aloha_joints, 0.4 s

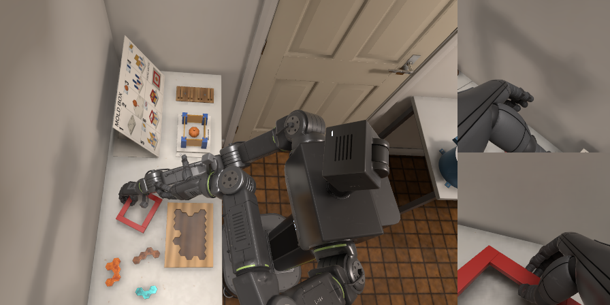R joints 29 6 -16 57 -1 -44 51, 644 -176 46, 15 29 -95, 89 -46 0, 15, tips 13 24 104, 17 52 105, 3 51 105, -10 51 102, -24 49 91. L joints 128 20 -97 115 -109 69 -10, 478 -91 569, 36 -78 -52, -77 -56 31, 81, tips 13 10 103, 18 -89 104, 3 -90 105, -11 -90 102, -24 -88 86. Torso joints 918. Base. Camera 487 236 1432, -17 -39 -91, -98 14 13
[2.230, 0.340, -1.694, 2.010, -1.899, 1.204, -0.167, 1.00, 0.013, 0.010, 0.103, 0.018, -0.089, 0.104, 0.003, -0.090, 0.105, -0.011, -0.090, 0.102, -0.024, -0.088, 0.086, 0.499, 0.107, -0.283, 0.991, -0.010, -0.769, 0.883, 0.19, 0.013, 0.024, 0.104, 0.017, 0.052, 0.105, 0.003, 0.051, 0.105, -0.010, 0.051, 0.102, -0.024, 0.049, 0.091, 0.918, 0.000, 0.000, 0.000]

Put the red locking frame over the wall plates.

[2.230, 0.341, -1.694, 2.011, -1.900, 1.205, -0.166, 1.00, 0.013, 0.010, 0.103, 0.018, -0.089, 0.104, 0.003, -0.090, 0.105, -0.011, -0.090, 0.102, -0.024, -0.088, 0.086, 0.310, 0.365, -0.276, 1.398, 0.288, -0.907, 0.739, 0.00, 0.013, 0.043, 0.098, 0.017, 0.041, 0.101, 0.004, 0.046, 0.103, -0.010, 0.050, 0.101, -0.024, 0.049, 0.092, 0.918, 0.000, 0.000, 0.000]
